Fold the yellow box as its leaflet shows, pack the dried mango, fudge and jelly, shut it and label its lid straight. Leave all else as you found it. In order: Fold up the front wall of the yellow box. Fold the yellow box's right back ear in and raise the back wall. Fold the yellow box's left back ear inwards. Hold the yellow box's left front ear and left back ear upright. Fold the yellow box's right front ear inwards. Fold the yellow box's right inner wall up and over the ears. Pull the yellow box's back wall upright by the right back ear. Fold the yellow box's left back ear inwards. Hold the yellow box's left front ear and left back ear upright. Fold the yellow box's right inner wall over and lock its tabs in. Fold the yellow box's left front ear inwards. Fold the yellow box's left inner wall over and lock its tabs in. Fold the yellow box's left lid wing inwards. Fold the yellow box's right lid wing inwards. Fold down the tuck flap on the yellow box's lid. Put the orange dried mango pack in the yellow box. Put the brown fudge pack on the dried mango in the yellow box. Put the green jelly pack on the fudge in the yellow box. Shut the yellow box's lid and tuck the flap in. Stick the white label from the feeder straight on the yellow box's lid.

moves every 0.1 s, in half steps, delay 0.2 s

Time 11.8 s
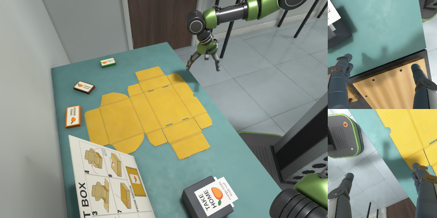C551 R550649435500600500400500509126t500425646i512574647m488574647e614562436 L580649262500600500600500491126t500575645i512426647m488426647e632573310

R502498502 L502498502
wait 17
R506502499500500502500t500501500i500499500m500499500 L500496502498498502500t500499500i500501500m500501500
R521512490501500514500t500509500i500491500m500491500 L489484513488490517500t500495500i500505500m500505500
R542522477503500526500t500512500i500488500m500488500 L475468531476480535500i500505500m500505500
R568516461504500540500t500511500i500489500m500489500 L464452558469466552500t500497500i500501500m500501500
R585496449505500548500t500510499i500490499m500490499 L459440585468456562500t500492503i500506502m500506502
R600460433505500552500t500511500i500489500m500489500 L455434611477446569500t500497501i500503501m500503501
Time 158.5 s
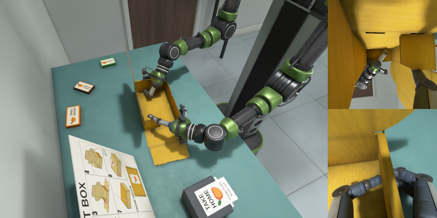C551 R477672415439579498483490598004t500492626i512513630m488513629e577624484 L505658371456534583410485459126t500574645i512426646m488426646e615623378

R499526506491490500500t500501500i500495498m500494499 Lt500488504
R499506506490490498500t500500501i500496499m500495500 Li500499501
R499492506489488495500t500499501 Lt500488505
R499478506485486494500m500496500 L505530509t500489505
R500472504483484493500 L509524510
R502474505483484495500i500496498 L513516510i500501500
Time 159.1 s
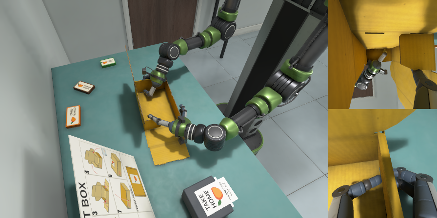C551 R477672415440580497483491598006t500491627i512514631m488514631e577624484 L505658371456534583410485459126t500573646i512425647m488426646e615623379

R501484503485486495500 L515508511t500490503i500502500
Rt500503499 L516502509
L516500509t500490503
Ri500499500 Lt500493502
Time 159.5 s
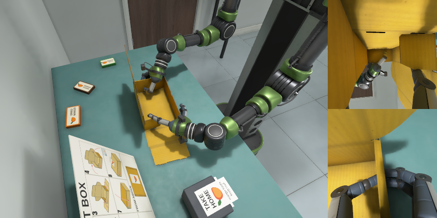C551 R477668416443581487476499597006t500488628i512511630m488512631e578624485 L506657372457534583410487459126t500571647i512427647m488426646e616623380

L508504506t500496501i500499499
Lt500498501
Lt500501500
Lt500503499
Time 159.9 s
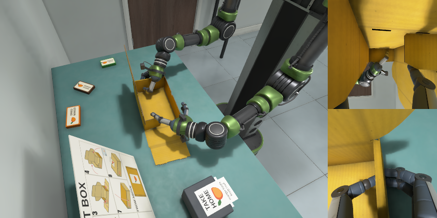C551 R477668416443581485475500597006t500489629i512512631m488512631e578624485 L507656372458534584410490459124t500567648i512427647m488426646e617623380

Lt500505498
Lt500506498
R504502502 Lt500506498
R506502502 Lt500506498
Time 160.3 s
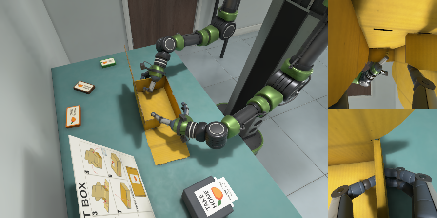C551 R477668416443581485475500597006t500489629i512512631m488512631e578624485 L507656372458534584409491458126t500569648i512426646m488426646e617623380

hold
hold
hold
R502508501499500502500t500504497
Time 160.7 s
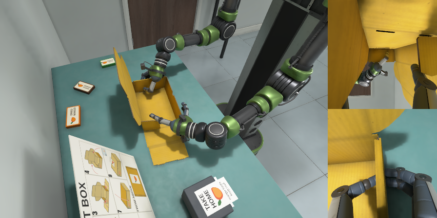C551 R477668416443581485475500597006t500489629i512512631m488512631e579624485 L507657372458534584409492458126t500576646i512426646m488426646e617623380

R502518501498500504500t500506496i500497499m500496498 Lt500499500
R502526501500500504500
R504530502t500506496m500495498
R504536502503502503500
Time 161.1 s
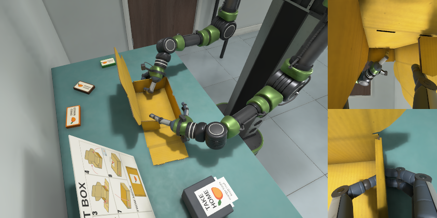C551 R477669416442580485475500597005t500490628i512512631m488512630e579624485 L508657372458534584409492458126t500575645i512426646m488426646e617623380

R504540502t500504498i500495498
R504542502503502503500
R504544502
hold
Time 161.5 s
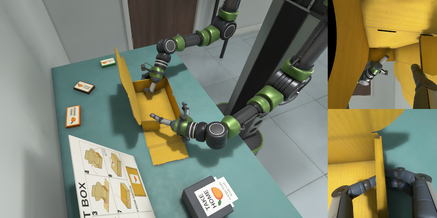C551 R477670416443581486475500597004t500490627i512512630m488512630e578624485 L508657373458534584409492459126t500575645i512426646m488426646e617623380

hold
hold
hold
R502542501503502508500
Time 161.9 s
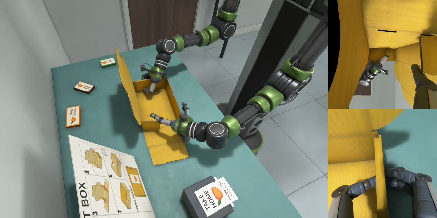C551 R477670416444582486475500597005t500490627i512512630m488512630e577624485 L508657373458534584409492458126t500575645i512426646m488426646e617623380

R502542501504504511500
R502542501504504511500
R502544501506506511500
hold
hold
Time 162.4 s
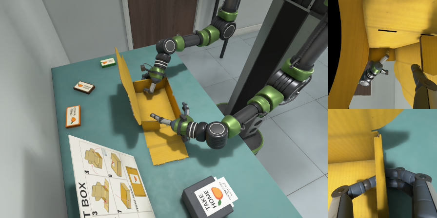C551 R477670416444582487476499597005t500490628i512511630m488511630e577624484 L508657373458534584409492458126t500575645i512426646m488426646e617623380

hold
hold
L496486498
L498474495494500504500
L506480485471498527500
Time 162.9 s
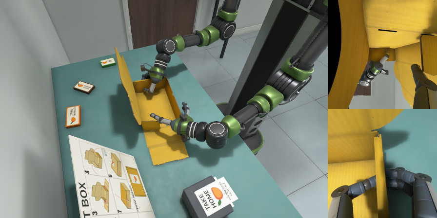C551 R477670416444582488476498597005t500490628i512511630m488511630e577624484 L508657373458534584409492459126t500575645i512426646m488426646e617623380

R502540501503504508500 L515494476450496550500
R502530501 L529492482453496549500
R504520502502502505500 L538476492469498532500
R503508503500502504500 L546462505485502515500
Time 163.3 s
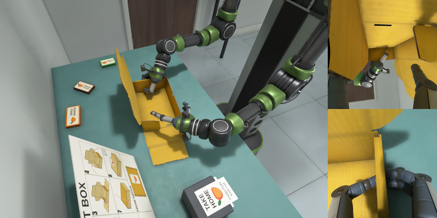C551 R477670416445582488476498597005t500490628i512511630m488511630e577624484 L510654370450541576414466462126t500575645i512426646m488426646e622624383

R505498504499500502500 L554458512488506512500t500496500i500505500m500505500
R505496504 L566462513474518526500t500488500i500513500m500513500
R506496502 L580468517455532544500t500488500m500512500
L591474516440544559500t500489500i500512500m500512500
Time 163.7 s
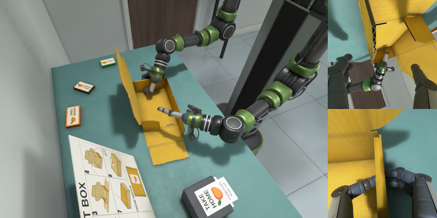C551 R477670416445583487475499597005t500489628i512511630m488511631e578624485 L518648371448544573417454468122t500570646i512432647m488432647e630624389

R506498502 L596478515431552568500t500489500i500512500m500512500
R511498509501496503500 L598480516427554573500t500489500i500512500m500512500
R520500515501490503500 L594482514427554573500t500489500i500512500m500512500
R528500521499486502500 L583484514435550565500t500491500i500505500m500505500
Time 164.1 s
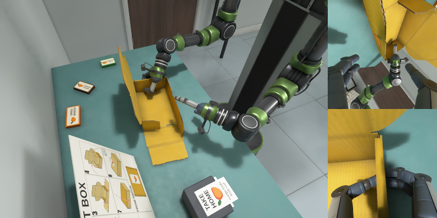C551 R478669417445582487476498597005t500489628i512512631m488511631e579624485 L531645373449551569432427504096t500558646i512445647m488445647e634623394

R532500522499484502500 L570488510447540551500t500496500i500504500m500504500
R533500525500484500500 L544494508466528533500t500500499i500501500m500501500
R530500522500486500500 L524498504t500497500i500505500m500504500
R523500517500490500500 Lt500498500i500501500m500501500
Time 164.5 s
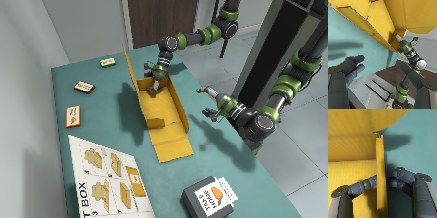C551 R483669420445582483468498595005t500489628i512512631m488511631e583624488 L545642375447557563469418548078t500548646i512453647m488453647e636623398

R513500510t500504498i500496498m500497498 Lt500496500i500503500m500503500
Rt500501499i500499499m500499499 Lt500499500i500499500m500499500
Rt500499500i500501500m500501500 Lm500499500
Rt500498500i500502500m500502500 Lt500501500m500499500
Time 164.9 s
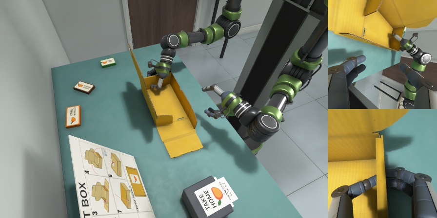C551 R486669422446582481464498593005t500489628i512512631m488511631e586624489 L546642375447557563473419551073t500546646i512456647m488455647e635623397

R502500501499498502500t500497500i500503500m500503500
Rt500496500i500504500m500504500
Rt500491500i500507500m500508500
R502500501500500500500
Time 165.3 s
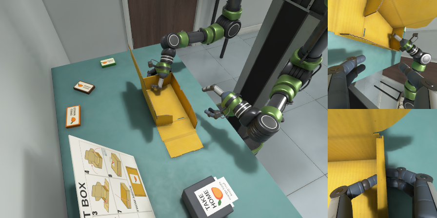C551 R486669422446582480463498593010t500486629i512514631m488514631e586624489 L546642375447557563473419551075t500546646i512455647m488454647e635623397

Rt500495501
Rt500498501
hold
hold
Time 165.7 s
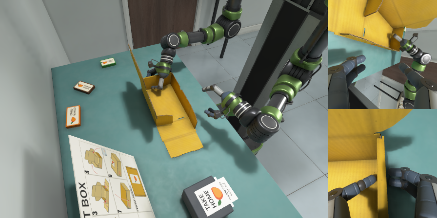C551 R486669422446582481463498593025t500478630i512521631m488521631e586624489 L546642375447557563473419551075t500546646i512455647m488454647e635623397

hold
hold
hold
hold
R501498503 L504498502
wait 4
R514500508504506491500t500498500i500502500m500502500 L500532496500502500500
R525500513508510482500 L495566491500506500500
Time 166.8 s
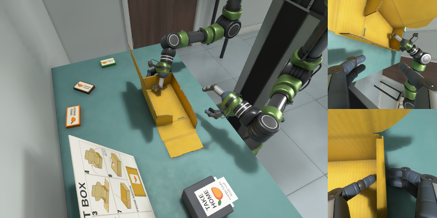C551 R486669422446582480463498593026t500478630i512521631m488521631e586624489 L546642375447557563473419551075t500546646i512455647m488454647e635623397

R523490512506508481500 L490594487500508500500
R514476508502504486500 L490596489500508500500
R505448504497500492500 L493570491
R504420500 L497538497
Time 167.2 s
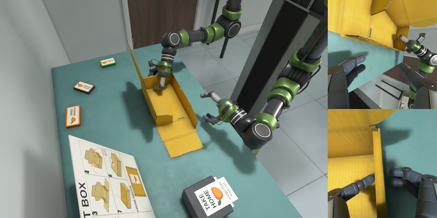C551 R489668424454587485467499594029t500476630i512523631m488523631e585624489 L545656373450557565475418552075t500546646i512455647m488454647e632623393

R512398492498498495500
R526394481495496491500
R541430455488492486500 L502500501
R552478431479488484500
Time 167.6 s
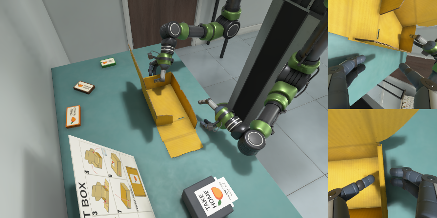C551 R490654423456588483466501594029t500476630i512523631m488523631e583624488 L544659373450557565475418552075t500546646i512455647m488454647e631624392

R540530423480488487500
R516564433482490490500
R492576449
R480592461
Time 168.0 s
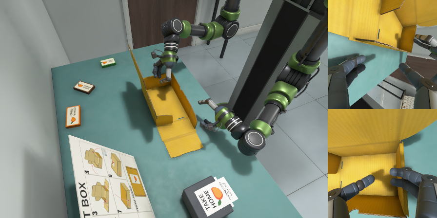C551 R496653411463589472461513591029t500476630i512523631m488523630e582624487 L544659373450557565475419552075t500546646i512455647m488454647e631623392

R469602465m500496503
R493506497499500497500t500498500i500502500
Rm500493505
R493506497492498499500m500492506
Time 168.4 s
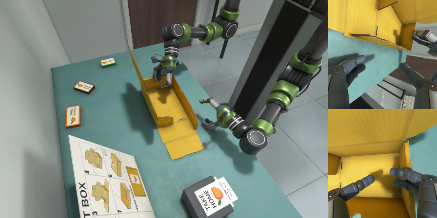C551 R497654409463590476462508592033t500476630i512523631m488529628e579624485 L545659373450557565475419552075t500546646i512455647m488454647e631623392

R496506500m500493504
hold
R504498500t500502500i500499500m500497500
R512514477491496500500m500501498 L504498502
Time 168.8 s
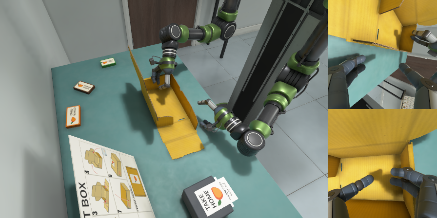C551 R495655408464590474461511592031t500474630i512524631m488521634e579624486 L544659372450557565475419552075t500546646i512455647m488454647e631624392

R514534454487494499500i500499499m500502497 L501498498499500502500
R501552457487494499500m500503498 L500498496
R483560473 L500498496500500504500
R471556492 L502496496
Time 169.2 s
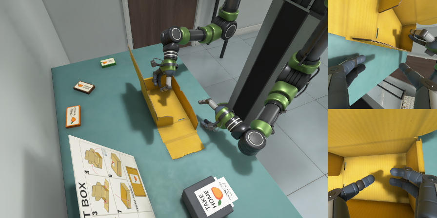C551 R496659403465588468459516590029t500476630i512523631m488521631e579624485 L544659372450557565475419552075t500546646i512455647m488454647e631624392

R470546500 L502496496500500504500
R478542501
R487542501
R494538499
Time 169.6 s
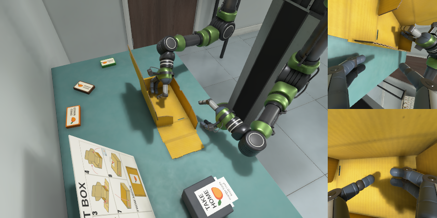C551 R492668402465588467459517589030t500476630i512523630m488523631e576624484 L544658371449556565477418552075t500546646i512455647m488454647e630624391

R498528499
R500520500m500501501
Ri500500501m500502503
R503516499498498499500m500503504
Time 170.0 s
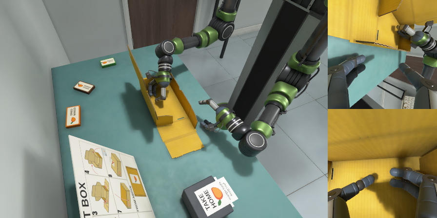C551 R491671402464588467459516590029t500476630i512523630m488521627e575623483 L545658372449556565477418552075t500546646i512455647m488454647e630623391

hold
Rm500504506
Rm500505507
hold
Rm500506508
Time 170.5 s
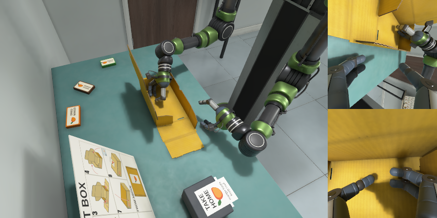C551 R491671402464588467458516589028t500476630i512523631m488521628e575623483 L545658372449556565477418552075t500546646i512455647m488454647e630624391

R503516499i500500499 L498500499
Rm500507509
Rm500508509
hold
Rm500509509
L497500501
Rm500510509
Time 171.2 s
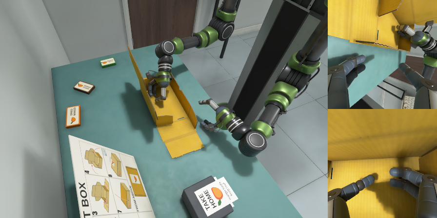C551 R491671402464588468458516589028t500476630i512522630m488521629e575623483 L544658372449556565477418552075t500546646i512455647m488454647e630624391

R501520498 L485500495
R501522498i500501501m500511509 L458500486
R501524498 L433498478
R501528498i500501501m500512509 L419498476498498499500
Ri500501500 L414496482495502496500
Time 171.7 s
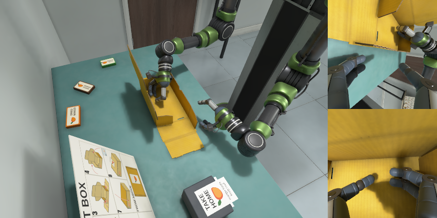C551 R491671402464588468458516589029t500476630i512523631m488521630e575623483 L540658370449556565477418552075t500546646i512455647m488454647e627624387

Ri500500499m500513509 L411498499489508491500
L412498521480514485500
Rm500514509 L416500542474518480500
L427502564468522478500
